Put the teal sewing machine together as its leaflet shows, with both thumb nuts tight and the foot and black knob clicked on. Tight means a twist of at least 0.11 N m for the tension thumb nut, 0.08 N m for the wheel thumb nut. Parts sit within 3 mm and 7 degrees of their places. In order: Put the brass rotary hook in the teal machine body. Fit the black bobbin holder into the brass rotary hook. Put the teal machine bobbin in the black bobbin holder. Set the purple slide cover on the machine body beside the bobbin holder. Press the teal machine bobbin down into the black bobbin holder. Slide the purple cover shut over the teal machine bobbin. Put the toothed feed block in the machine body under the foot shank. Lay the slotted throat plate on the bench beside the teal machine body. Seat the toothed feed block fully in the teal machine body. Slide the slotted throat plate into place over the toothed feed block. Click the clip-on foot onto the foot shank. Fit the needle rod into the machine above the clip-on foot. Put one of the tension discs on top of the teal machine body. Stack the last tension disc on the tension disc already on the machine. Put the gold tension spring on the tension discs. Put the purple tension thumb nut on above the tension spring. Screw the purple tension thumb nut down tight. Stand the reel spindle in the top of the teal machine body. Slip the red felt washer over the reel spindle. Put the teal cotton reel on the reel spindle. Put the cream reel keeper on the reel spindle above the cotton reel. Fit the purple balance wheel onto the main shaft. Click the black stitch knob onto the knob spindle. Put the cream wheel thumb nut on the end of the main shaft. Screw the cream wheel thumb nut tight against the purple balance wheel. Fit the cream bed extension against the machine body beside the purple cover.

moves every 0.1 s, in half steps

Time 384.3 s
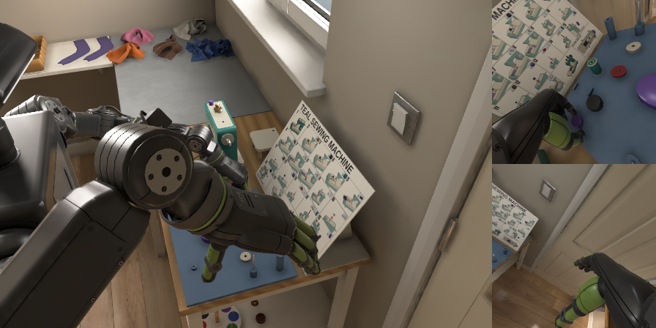C540 R501605327499600500596501530096t515488623i521606624m504606625r487607622l472604602e435587265 L487725479500600499402500522019t515478625i515430626m506456574r490460566l479461559e390672500

Lt499495500i500507500
Lt500495500i501507500
Lt500495500i501508500
Lt500498499i500504499
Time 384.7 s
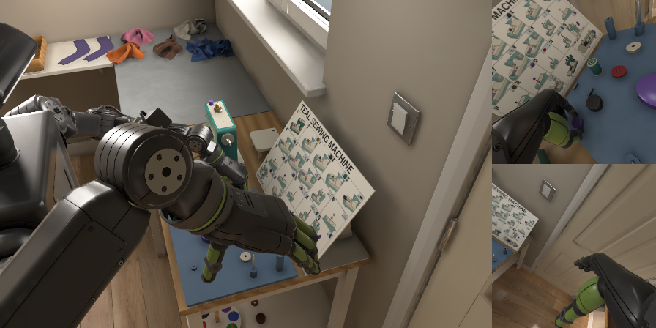C540 R501605327499600500596501530096t515488623i521606624m504606625r487607622l472604602e435587265 L487725479500600499402500522012t515474625i516437627m506456574r490460566l479461559e390672500

Lt501492498i501509497m500500499r500500499l500500499
Lt501485495i502515494m500500497r500500497l501500497
Lt502481494i503517493
Lm500500497r500500497
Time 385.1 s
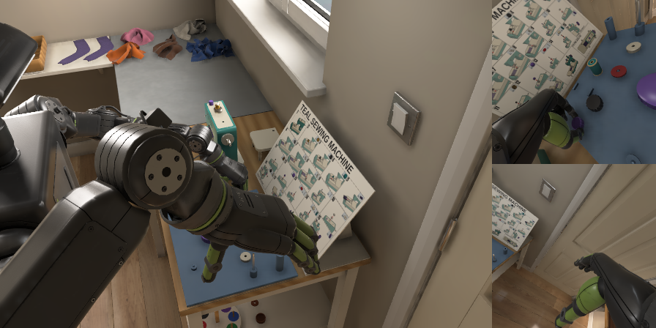C540 R501605327499600500596501530096t515488623i521606624m504606625r487607622l472604602e435587265 L487725479500600499402500522011t515473624i515439625m506456572r490460564l479461557e390672500

Lt502481495i503517494m500500497r500500497l501500498
Lt502482495m500500497l500500498
Lm500500497r500500497l500500498
L500494500m500500497r500500497l500500498
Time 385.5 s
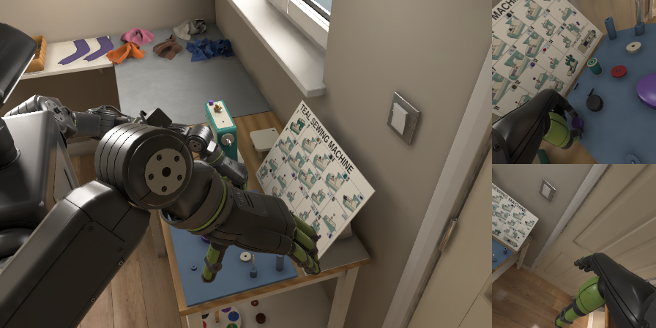C540 R501605327499600500596501530096t515488623i521606624m504606625r487607622l472604602e435587265 L487725479500600499402500522010t515473624i516439625m506456568r490460560l479461555e390672500

L500478500
L502456502m500500497r500499497l500499498
L513430507500494500500
L522412511500490500500m500500497l500499498
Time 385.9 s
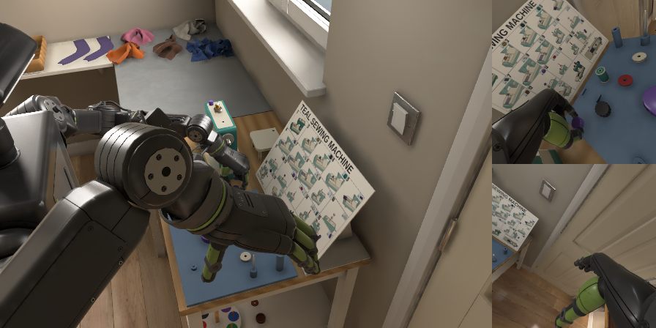C540 R501604327499600500596501530096t515488623i521606624m504606625r487607622l472604602e435587265 L489714480500600499402500519010t515473624i516439625m506456565r490459557l479460552e391669502

L527404516500488500500
L530400521500486500500m500499498r499499499l500499499
L529400525500486500500
L526400530500486500500
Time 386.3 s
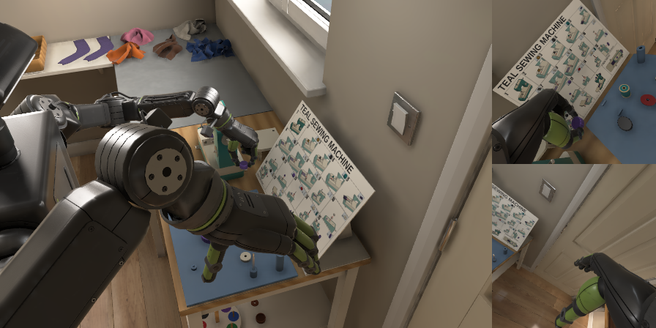C540 R501605327499600500596501530096t515488623i521606624m504606625r487607622l472604602e435587265 L495696484500600500401500510011t515473624i516439625m506455563r490459556l478459551e399664504

L521400535500486500500r500498499
L517402536500486500500
L512400541502486500500
L506402546502486500500
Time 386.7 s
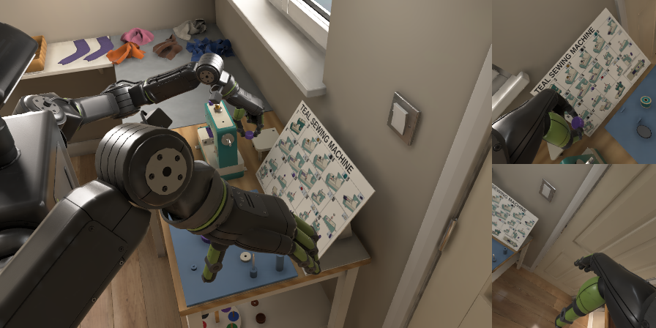C540 R501605327499600500596501530096t515488623i521606624m504606625r487607622l472604602e435587265 L500672493500600500400500498011t515473624i516439625m506455563r490457556l478459551e406656505

L499406551500486500500
L490410557500484500500
L478418563500484500500
L467428569500484500500
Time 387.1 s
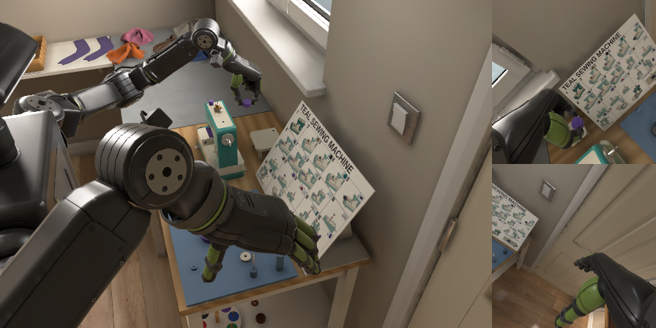C540 R501605327499600500596501530096t515488623i521606624m504606625r487607622l472604602e435587265 L497653506500600500401500487011t515473624i516439625m506455563r490457556l478459551e410647507

L451446573502484500500
L439466575502484498500
L430500571500486500500
L427528562500488500500e414496518
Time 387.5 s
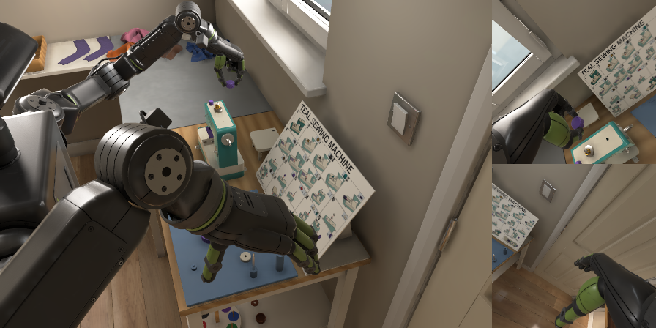C540 R501604327499600500596501530096t515488623i521606624m504606625r487607622l472604602e435587265 L484650522500600500403500475011t515473624i516439625m506455563r490457556l478459551e399642512

L434552549500490500500e405496514
L447566538500492500500e412496508
L469562522e442500502
L487548512500498500500e467502499
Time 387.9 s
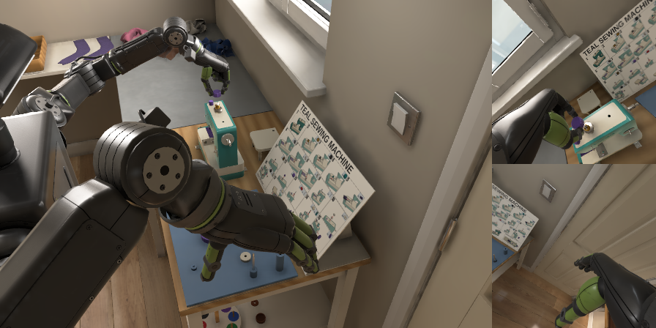C540 R500604328499600500596501530096t515488623i521606624m504606625r487607622l472604602e435587265 L474663530500600500404500471011t515473624i516439625m506455563r490457556l478459551e382642513

L497526503e486502499
Le496502499
L498498498
hold
hold
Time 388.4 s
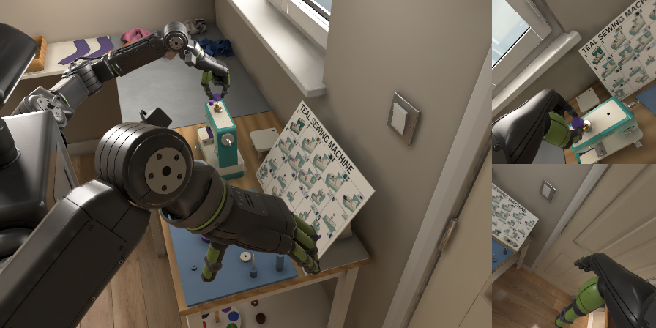C540 R501604328499600500596501530096t515488623i521606624m504606625r487607622l472604602e435587265 L474665530500600500404500471011t515473624i516439625m506455563r490457556l478459551e380642513

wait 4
L500498498
hold
hold
hold
L498500498t503482495
L500504498
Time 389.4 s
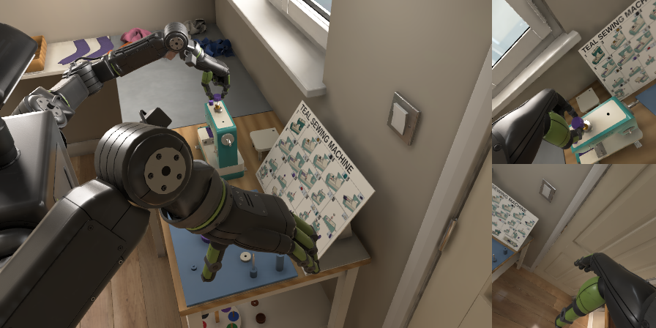C540 R501604328499600500596501530096t515488623i521606624m504606625r487607622l472604602e435587265 L474666530500600500404500471011t515473624i516439625m506455563r490457556l478459551e380642513

L500506498
L500508498502500500500
L498506498
L498504498
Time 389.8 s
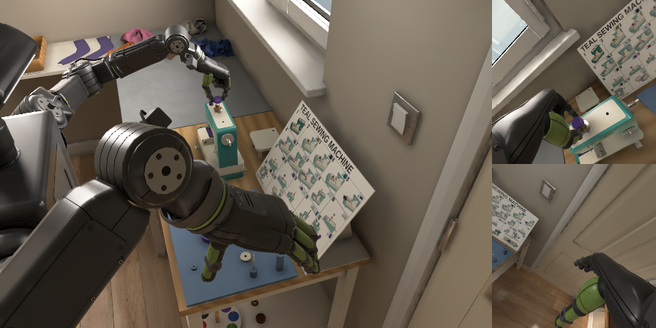C540 R501604328499600500596501530096t515488623i521606624m504606625r487607622l472604602e435587265 L475668530500600501404500470011t516473624i516439625m506455563r490457556l478459551e380643513

L498502500
L498502500
hold
L500500498
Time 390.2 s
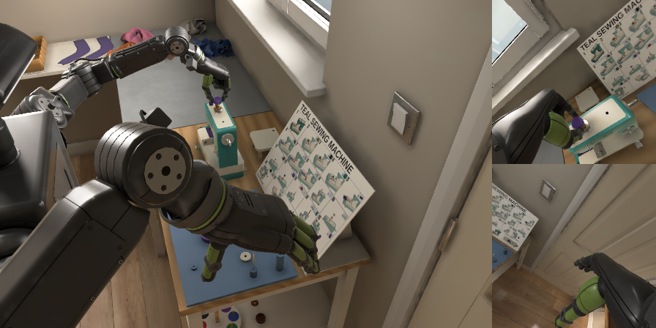C540 R501604328499600500596501530096t515488623i521606624m504606625r487607622l472604602e435587265 L475668530500600501404500470011t516473624i516439625m506455563r490457556l478459551e380643513

L500502498
hold
L498502500
L498502500
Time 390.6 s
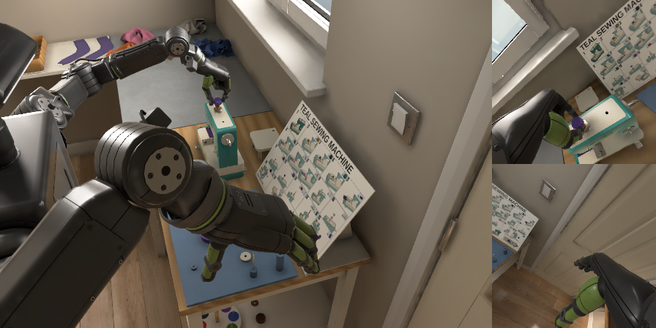C540 R501604328499600500596501530096t515488623i521606624m504606625r487607622l472604602e435587265 L475669530500600501404500471011t516473624i516439625m506455563r490457556l478459551e380643513

L498502498
L498502498
L498502498
L498504498
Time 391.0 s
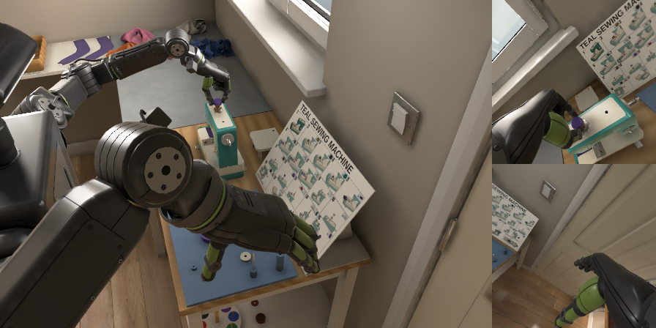C540 R500604328499600500596501530096t515488623i521606624m504606625r487607622l472604602e435587265 L475670530500600501404500470011t516473624i516438625m506455563r490457556l478459551e379643513

hold
hold
L500498498
hold
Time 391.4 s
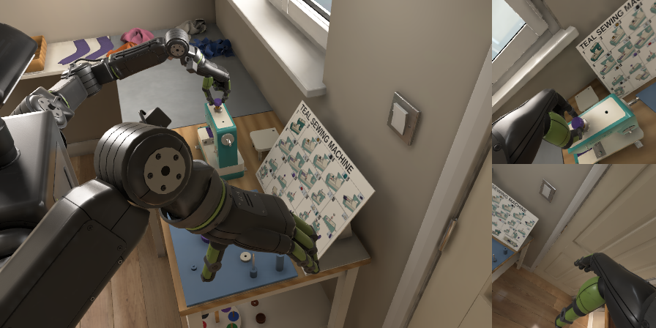C540 R500604328499600500596501530096t515488623i521606624m504606625r487607622l472604602e435587265 L475670530500600501404500470011t516473624i516439625m506455563r490457556l478459551e379643513

hold
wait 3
L498498498500508500500t502480494i503519493
L498498498498518500500t502479494i503520493
L498498498498532500500
